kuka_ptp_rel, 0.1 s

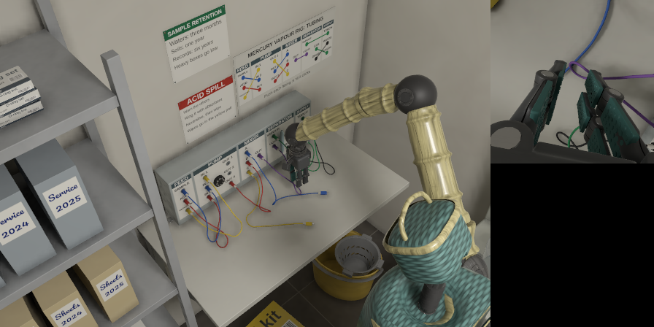R joints 143 20 11 101 -33 -49 122, 754 -293 100, -2 -4 -100, 98 -19 -1, 26. Torso joints 577. Base. Camera -166 687 1539, 56 -44 -71, -67 -74 -7

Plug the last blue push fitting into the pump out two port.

PTP_REL {A1 0.12, A2 -0.57, A3 -1.30, A4 0.61, A5 1.06, A6 0.89, A7 3.03}
